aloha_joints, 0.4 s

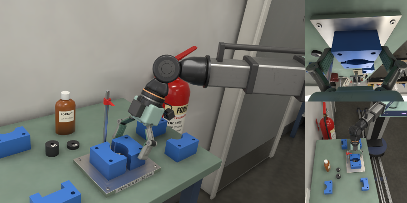R joints 43 87 113 79 18 -69 -47, 623 -443 45, 43 1 -90, 0 100 0, 96. Torso joints 651. Camera 1034 25 472, -65 -64 -42, -74 67 13
[0.751, 1.510, 0.113, 0.079, 0.322, -1.199, -0.823, 1.00, 0.651]

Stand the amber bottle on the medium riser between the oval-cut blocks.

[0.821, 1.597, 0.126, 0.093, 0.328, -1.299, -0.850, 0.74, 0.651]
